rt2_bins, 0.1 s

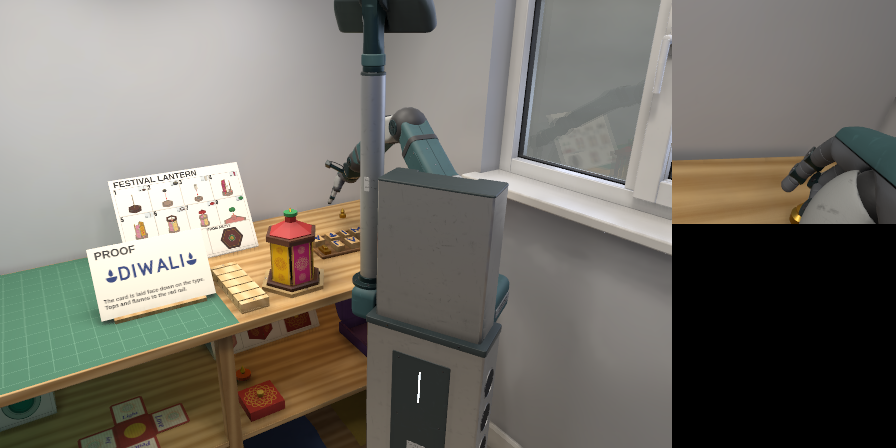R 482 622 127, -12 45 -88, 91 41 9, 47, tips 15 4 125, 16 89 125, 6 44 74. Base. Camera -1044 -347 729, 79 49 -37, 53 -85 -1

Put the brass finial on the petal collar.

0 146 126 123 135 132 117 130 128 128 128 128 128 128 128 128 128 128 128 128
